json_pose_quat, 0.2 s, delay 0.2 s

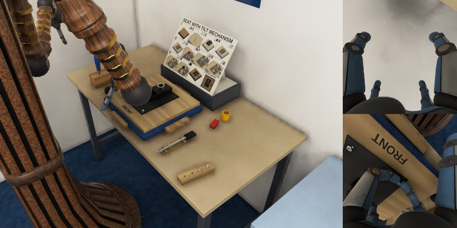R 423 131 866, 8 -3 -100, 9 100 -2, 8, tips 0 -13 163, 141 0 162, 0 14 162, -138 0 165. L 362 774 1088, 35 66 -67, -17 -65 -74, 195, tips 0 110 179, 110 0 179, 0 -110 179, -110 0 179. Base. Camera -158 -1012 1772, 47 62 -62, 79 -61 -2
{"right": {"position": [0.423, 0.131, 0.866], "rotation": [0.041, 0.043, 0.998, -0.013], "gripper": 0.008, "thumb": [0.000, -0.013, 0.163], "index": [0.141, 0.000, 0.162], "middle": [0.000, 0.014, 0.162], "ring": [-0.138, 0.000, 0.165]}, "left": {"position": [0.362, 0.774, 1.088], "rotation": [0.387, -0.900, 0.151, -0.130], "gripper": 0.195, "thumb": [0.000, 0.110, 0.179], "index": [0.110, 0.000, 0.179], "middle": [0.000, -0.110, 0.179], "ring": [-0.110, 0.000, 0.179]}, "base": [0.000, 0.000, 0.000]}

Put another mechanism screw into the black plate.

{"right": {"gripper": 0.011, "thumb": [0.000, -0.015, 0.163], "index": [0.142, 0.000, 0.162], "middle": [0.000, 0.016, 0.162], "ring": [-0.137, 0.000, 0.164]}, "left": {"position": [0.362, 0.774, 1.087], "rotation": [0.388, -0.900, 0.151, -0.130], "gripper": 0.172, "thumb": [0.000, 0.096, 0.179], "index": [0.095, 0.000, 0.179], "middle": [0.000, -0.095, 0.179], "ring": [-0.095, 0.000, 0.179]}}
